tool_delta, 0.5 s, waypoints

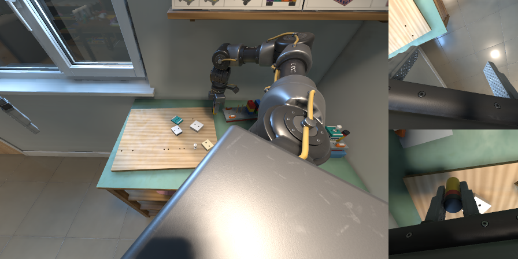R 117 551 603, -1 100 -1, 13 -1 -99, 23. L -404 252 166, 0 100 0, -62 0 -79, 110. Base. Head -52 50. Camera 662, 0 77 64, 100 0 0

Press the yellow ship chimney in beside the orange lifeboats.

R601467513501501500491 L500500500 B500500500
